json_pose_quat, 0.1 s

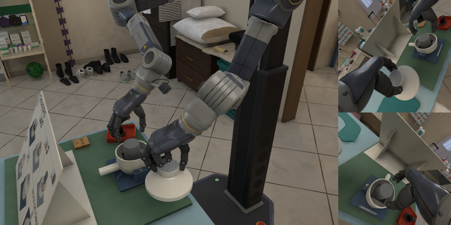R 499 72 162, 1 0 -100, 100 0 1, 65, tips 15 7 124, 24 87 126, 7 87 126, -10 41 58, -22 40 54. L 490 310 206, 0 0 -100, -83 56 0, 48, tips 15 -13 124, 24 -76 125, 6 -77 126, -10 -43 56, -22 -41 51. Base. Camera 717 772 666, -39 -76 -52, -88 47 -3
{"right": {"position": [0.499, 0.072, 0.162], "rotation": [0.004, 0.706, 0.709, 0.004], "gripper": 0.065, "thumb": [0.015, 0.007, 0.124], "index": [0.024, 0.087, 0.126], "middle": [0.007, 0.087, 0.126], "ring": [-0.010, 0.041, 0.058], "little": [-0.022, 0.040, 0.054]}, "left": {"position": [0.490, 0.310, 0.206], "rotation": [0.000, 0.467, -0.884, 0.000], "gripper": 0.048, "thumb": [0.015, -0.013, 0.124], "index": [0.024, -0.076, 0.125], "middle": [0.006, -0.077, 0.126], "ring": [-0.010, -0.043, 0.056], "little": [-0.022, -0.041, 0.051]}, "base": [0.000, 0.000, 0.000]}

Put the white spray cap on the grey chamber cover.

{"right": {"position": [0.491, 0.037, 0.180], "rotation": [0.003, 0.706, 0.708, 0.002], "gripper": 0.069, "thumb": [0.015, 0.006, 0.124], "index": [0.024, 0.088, 0.126], "middle": [0.007, 0.088, 0.126], "ring": [-0.010, 0.041, 0.061], "little": [-0.021, 0.039, 0.058]}, "left": {"position": [0.490, 0.296, 0.206], "rotation": [0.001, 0.526, -0.850, 0.000], "gripper": 0.033, "thumb": [0.017, -0.038, 0.119], "index": [0.022, -0.063, 0.123], "middle": [0.006, -0.063, 0.122], "ring": [-0.010, -0.042, 0.056], "little": [-0.021, -0.041, 0.051]}}
